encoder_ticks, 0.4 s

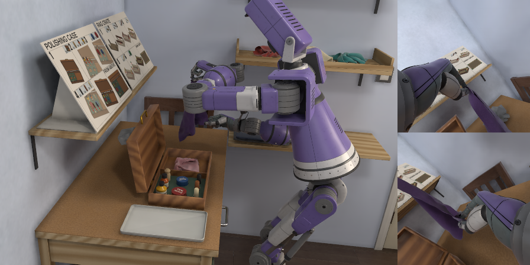R joints 1 14 -22 128 -53 -37 139, 448 -111 152, 82 54 -18, 55 -84 0, 0, tips 17 40 123, 20 53 124, 7 45 63, -10 43 56. L joints 104 15 -83 123 3 -100 83, 510 -82 365, 70 -10 -71, -70 10 -70, 0, tips 15 -41 123, 17 -55 124, 6 -45 62, -10 -43 56. Torso joints 463. Base. Camera -147 1474 826, 34 -85 -39, -92 -39 5
2063,2206,1795,3501,1448,1622,3634,0,17,40,123,20,53,124,7,45,63,-10,43,56,3232,2215,1104,3445,2081,907,2991,0,15,-41,123,17,-55,124,6,-45,62,-10,-43,56,463,0,0,2048

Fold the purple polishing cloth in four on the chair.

2063,2206,1795,3501,1448,1622,3634,0,17,55,117,20,39,118,7,44,63,-10,43,56,3232,2215,1104,3445,2081,907,2991,0,17,-56,117,20,-39,117,6,-45,63,-10,-43,56,463,0,0,2048
